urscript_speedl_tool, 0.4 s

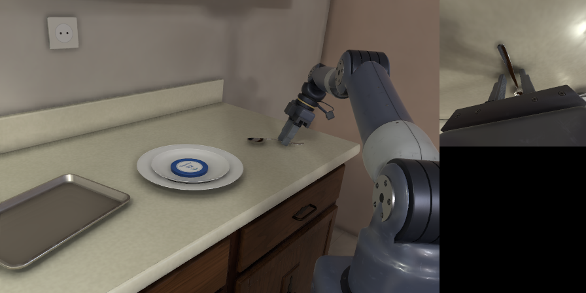R 234 420 1121, -41 91 -6, 13 0 -99, 31. Camera 1345, 3 38 93, 100 -7 0

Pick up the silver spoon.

speedl(in_tool([-0.001, 0.000, -0.003, -0.01, 0.00, -0.01]), a=5)
rq_move(195)
